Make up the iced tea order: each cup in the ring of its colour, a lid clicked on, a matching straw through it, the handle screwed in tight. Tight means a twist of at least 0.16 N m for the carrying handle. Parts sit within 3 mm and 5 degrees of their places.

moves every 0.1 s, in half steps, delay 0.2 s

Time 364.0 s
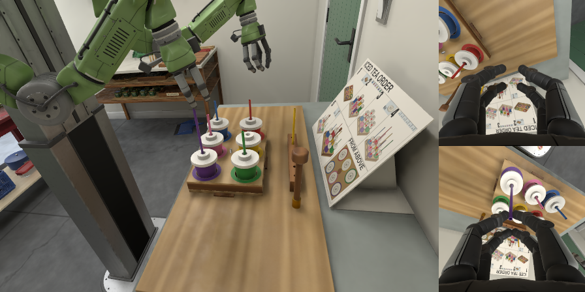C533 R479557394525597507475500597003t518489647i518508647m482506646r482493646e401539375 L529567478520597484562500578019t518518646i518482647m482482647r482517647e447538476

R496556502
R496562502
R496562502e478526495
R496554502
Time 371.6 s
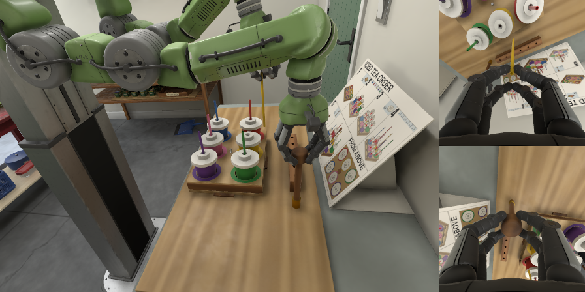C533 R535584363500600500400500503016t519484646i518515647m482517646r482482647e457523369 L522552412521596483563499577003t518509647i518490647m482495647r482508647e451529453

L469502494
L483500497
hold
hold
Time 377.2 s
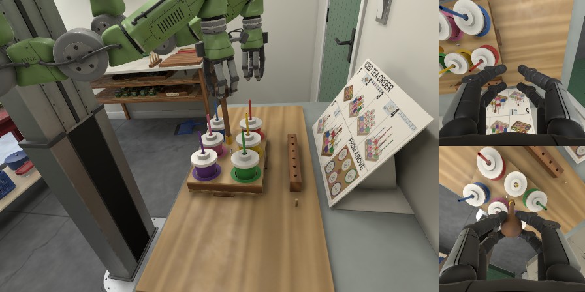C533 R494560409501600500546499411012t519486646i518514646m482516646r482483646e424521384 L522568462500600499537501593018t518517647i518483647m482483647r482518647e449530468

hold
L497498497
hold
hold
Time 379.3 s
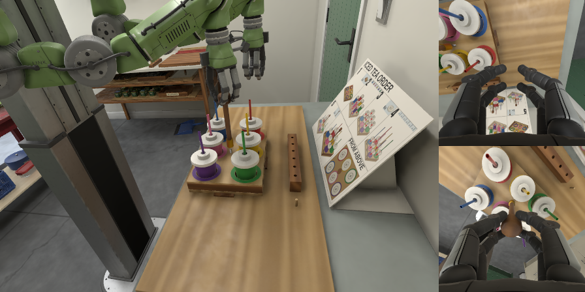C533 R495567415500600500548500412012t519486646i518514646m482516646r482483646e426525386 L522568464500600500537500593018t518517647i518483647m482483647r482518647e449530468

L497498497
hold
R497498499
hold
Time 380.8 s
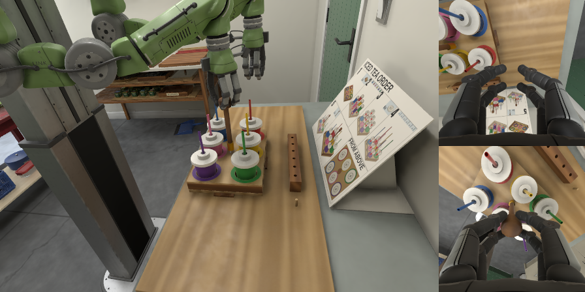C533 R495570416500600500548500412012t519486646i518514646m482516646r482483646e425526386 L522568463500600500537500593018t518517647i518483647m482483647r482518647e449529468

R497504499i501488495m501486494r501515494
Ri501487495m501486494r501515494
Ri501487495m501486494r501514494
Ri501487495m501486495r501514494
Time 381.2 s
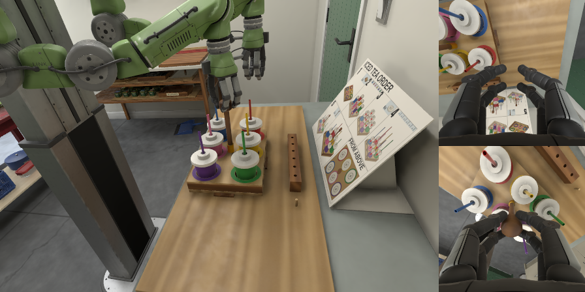C533 R495572415500600500548500412013t519486646i518514646m482516646r482484646e425527386 L522568463500600500537500593018t518517647i518483647m482483647r482518647e449529468

R496500500500506500500i501487495m501486495r501514495 Le500480500
R496500500500532500500i501487495m501486495r501514495 Le500480500
R497500499500564500500i501487495m501486495r501514495
R497500499500590500500i501487495m501486495r501514495
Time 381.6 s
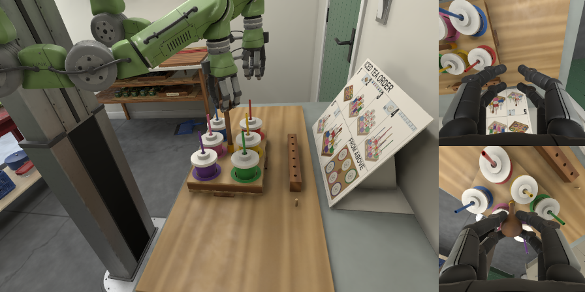C533 R495572415501600500545500410013t519486646i518514646m482516646r482484646e425527386 L522568463500600500537500593018t518517647i518483647m482483647r482518647e448528468

R496500500500608500500i501487495m501486495r501514495
R496500500500614500500i501487495m501486495r501514495
R497500499503614501500i501487495m501486495r501514495
R496500500502614499500i501487495m501486495r501514495
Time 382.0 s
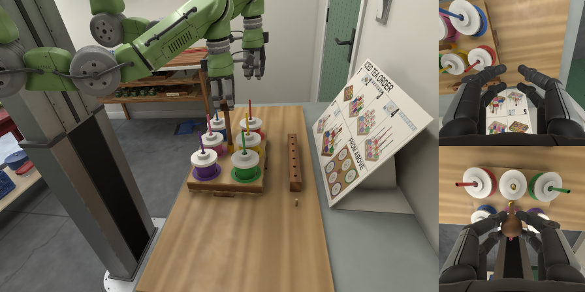C533 R495572415501600500479500402013t519486646i518514646m482516646r482484646e426530386 L522568463500600500537500593018t518517647i518483647m482483647r482518647e448527468

R496500500500616500500i501487495m501486495r501514495
R498500501500616500500i501487495m501487495r501514495
R498500501501614502500i501487495m501487495r501514494
R497500499500614500500i501487495m501487495r501514494
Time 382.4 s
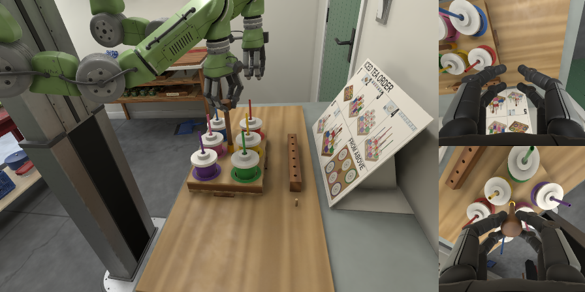C533 R495572415501600500413501451012t519485646i518514646m482516646r482484646e427535387 L522568463500600500537500593018t518517647i518483647m482483647r482518647e448527468

R497500499500614500500i501488495m501487495r501514495
R498500501500614500500i501488495m501487495r501514495
R497500499502614499500i501488495m501487495r501514495
R497500499502614499500i502487495m501487495r501514495
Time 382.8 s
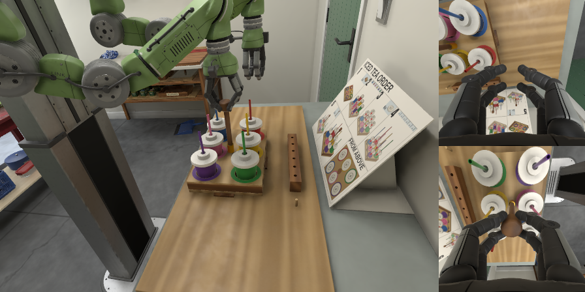C533 R495572415500600500405501531012t519486646i518514646m482516646r482484646e428538387 L522568463500600500537500593018t518517647i518483647m482483647r482518647e448527468

R499500498501614502500i502488495m502487495r501514495
R499500498501616502500i502488495m502487495r502514494
R497500499500616500500i502488495m502487495r502514495
R497500499500614500500i502488495m502487495r502514495
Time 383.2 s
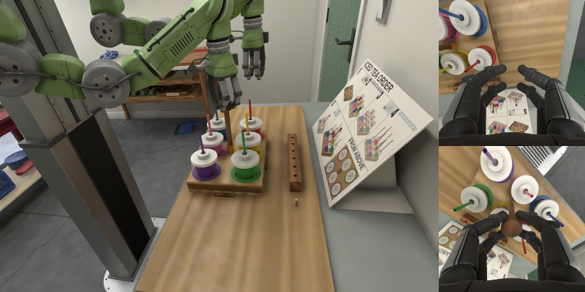C533 R495572415500600500459500591012t519486646i518514646m482516646r482484646e428538387 L522568463500600500537500593018t518517647i518483647m482483647r482518647e448527468

R499500498502614499500i502488495m502487495r502514495
R498500496502614499500i502488495m502487495r502514495
R497500497500614500500i502488495m502487495r502514495
R499500498500616500500i502487495m502487495r502514495
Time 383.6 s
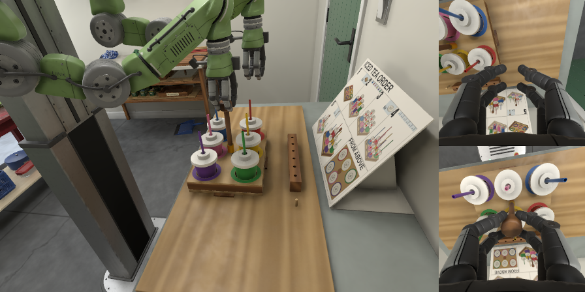C533 R495572415500600500540500591012t519486646i518514646m482516646r482484646e428538387 L522568463500600500537500593018t518517647i518483647m482483647r482518647e448527468

R498500496500616500500i502487495m502486495r502514495
R497500497502614499500i502487495m502486495r502514495
R497500497502610499500i502487495m502486495r502514495
R497500497500596500500i502487495m502486495r502514495
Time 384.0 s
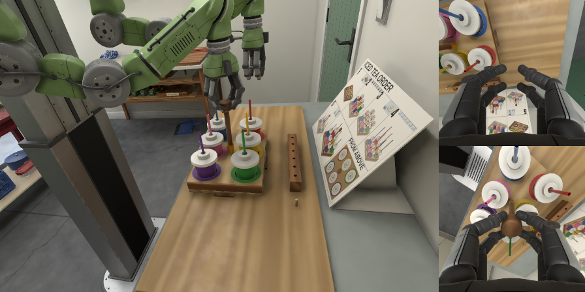C533 R495573416500600500595500531013t519486646i518514646m482516646r482484646e428538387 L522568464500600500537500593018t518517647i518483647m482483647r482518647e448527468

R497500497500576500500i502487495m502486495r502514495
R497500497500544500500i502487495m502486495r502514495
Ri502487495m502486494r502514494
Ri502487495m502486494r502514494
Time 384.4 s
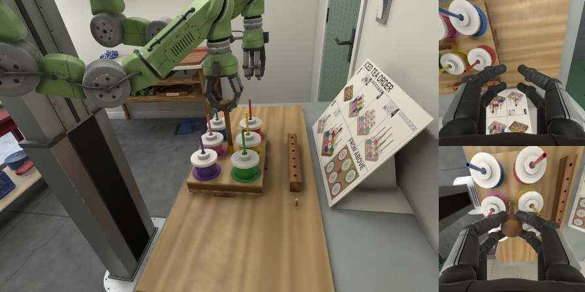C533 R495573415500600500595500469013t519486646i518514646m482516646r482484646e428538387 L522568464500600500537500593018t518517647i518483647m482483647r482518647e448527468

Ri502487495m502486495r502514495
Rt499506498i501490496m501490496r501511496
Rt500502499i500497499m500496499r500504499
Rt500499500i500501500m500501500r500499500
Rt500499500i500501500m500501500r500499500
Rt500498500i500502500m500501500r500498500
Rt500497500i500502500m500502500r500498500
Rt500494500i500507500m500506500r500494500
Rt499491500i500509500m500508500r500492500
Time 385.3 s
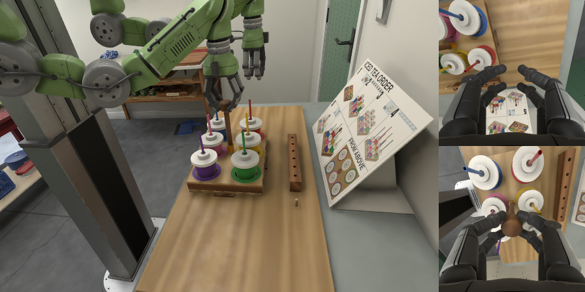C533 R495573415500600500594500466016t519484646i518516646m482518646r482482646e428538387 L522568464500600500537500593018t518517647i518483647m482483647r482518647e448527468

Ri500509500m500506500r500495500
Rt500497501i500504500m500502500
R497500499500494500500
R497500499500468500500i500499500
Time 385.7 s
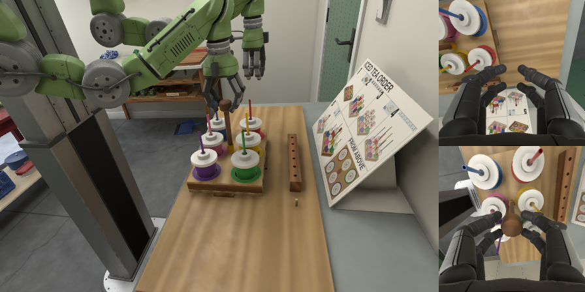C533 R495573415500600500594500467034t518475646i518525647m482525646r482475646e428538387 L522568463500600500537500593018t518517647i518483647m482483647r482518647e448527468

R497498499500438500500
R499498498499410498500
R499498498499394498500
R497498499500388500500
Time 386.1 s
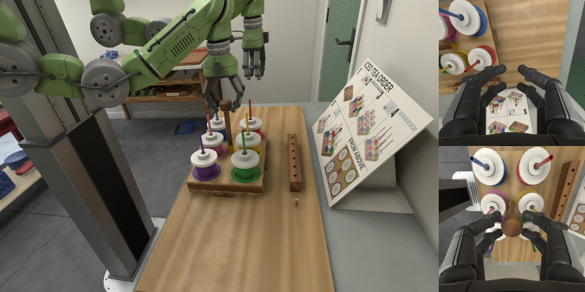C533 R495573415500600500599500489035t519475647i518526647m482525646r482475646e428537387 L522568463500600500537500593018t518517647i518483647m482483647r482518647e448527468

R497498499500388500500
R497500499500388500500
R497500499500386500500
R497498499500386500500
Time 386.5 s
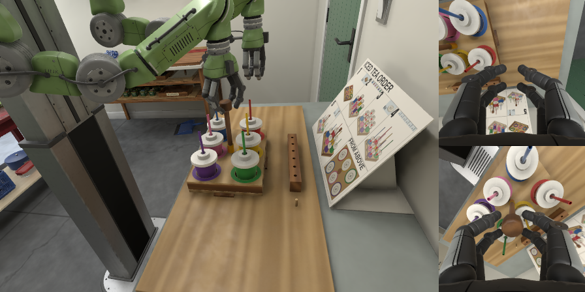C533 R495573415500600500578500563034t519475647i518525647m482525646r482475646e427534386 L522568463500600500537500593018t518517647i518483647m482483647r482518647e448527468

R497498499500388500500
R497498499500388500500
R497498499499388498500
R497500499499386498500
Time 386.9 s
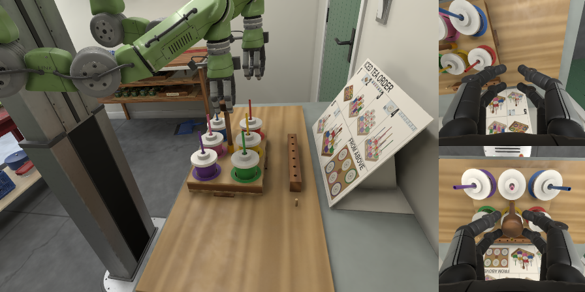C533 R495573415500600500506500600034t519475647i518525647m482525646r482475646e426530386 L522568463500600500537500593018t518517647i518483647m482483647r482518647e448527468

R497500499500386500500
R497498499500388500500
R497498499500388500500e500490500
R497498499499386498500
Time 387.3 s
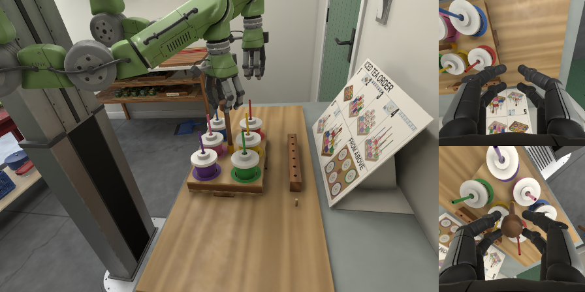C533 R495573415500600500430500572034t519475647i518525647m482525646r482475646e425526386 L522568463500600500537500593018t518517647i518483647m482483647r482518647e448527468

R497498499500386500500e503500501
R497500499500388500500
R499498498500388500500
R497498499499386498500
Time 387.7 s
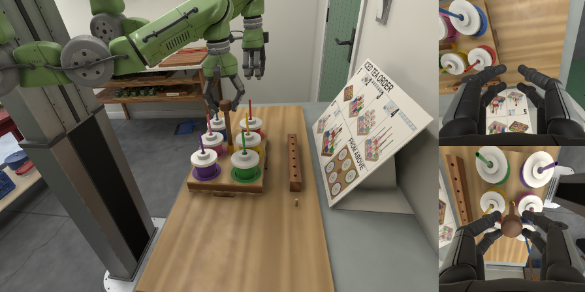C533 R494573415500600500400500497034t519475647i518525647m482525646r482475646e425525385 L522568463500600500537500593018t518517647i518483647m482483647r482518647e448527468

R497500499499386498500
R497500499500388500500
R497498499500388500500
R497498499500386500500
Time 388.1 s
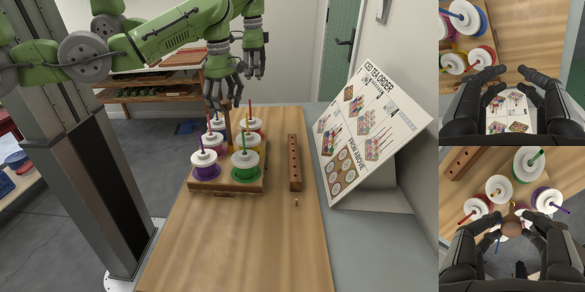C533 R495573415500600500435500424034t519475647i518525647m482525646r482475646e424522385 L522568463500600500537500593018t518517647i518483647m482483647r482518647e448528468

R497498499500390500500
R499498498500406500500
R497498499500426500500
R497498499502458499500
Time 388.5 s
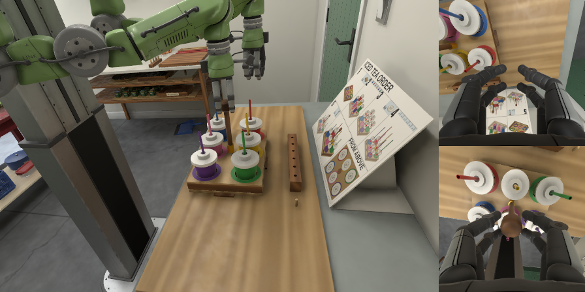C533 R495573415500600500510500401034t519475647i518525647m482525646r482475646e424519385 L522568463500600500537500593018t518517647i518483647m482483647r482518647e448528468

hold
R497500499500498500500
R497500499
hold
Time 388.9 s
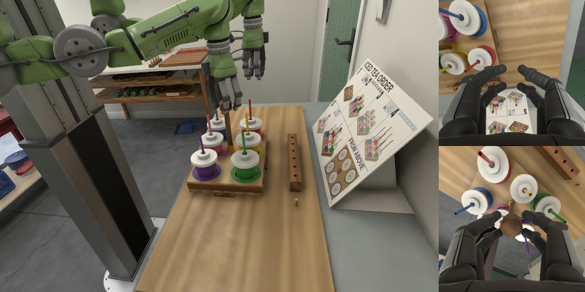C533 R495573415500600500544500410034t519475647i518525647m482525646r482475646e424519385 L522568463500600500537500593018t518517647i518483647m482483647r482518647e448528468

Rt500503500i500497500m500498500r500502500
Rt500506500i500495500m500496500r500504500
Rm500496500r500504500
Rt500506500i500495500m500496500r500504500
Rt500506500i500495500m500496500r500504500
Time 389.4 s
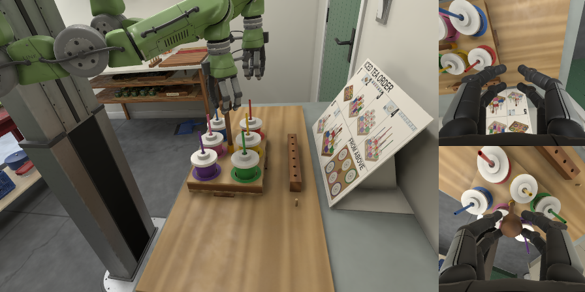C533 R495573415500600500544500410029t519478647i518523647m482523646r482477646e424519385 L522568463500600500537500593018t518517647i518483647m482483647r482518647e448528468

Rt500503500i500495500m500496500r500504500
Rt500500499i500495500m500496500r500504500
Ri500500499m500496500r500504500
Rt500503499i500498499m500499500r500501500
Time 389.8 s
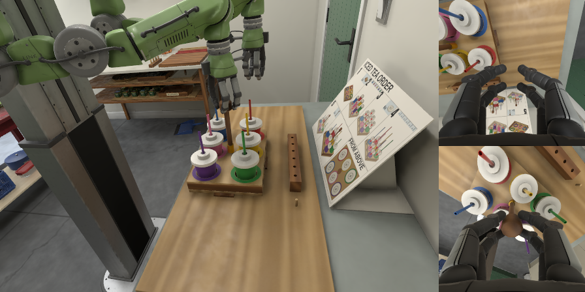C533 R495573415500600500544500410019t519483647i518518647m482519646r482481646e424519385 L522568463500600500537500593018t518517647i518483647m482483647r482518647e448528468

Rt500507498i500493498m500495498r500506498
Rt500510497i500488496m500491496r500510496
Rm500490496r500510496
R497498499500506500500m500491497e502508499
R497498499500534500500
R497498499500568500500i500489496m500491497r500509497
